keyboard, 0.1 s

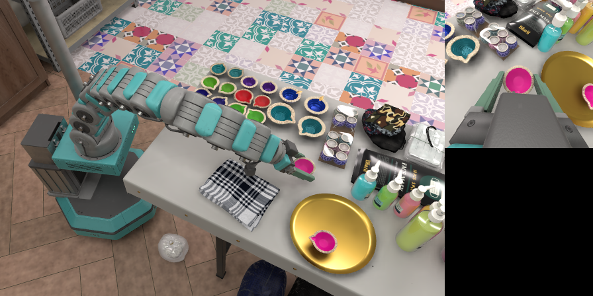R 231 797 523, 70 70 14, 22 -2 -98, 62. Camera 856, 0 80 59, 100 0 0

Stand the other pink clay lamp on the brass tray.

> d8 f1 s13 e4 l1 x2
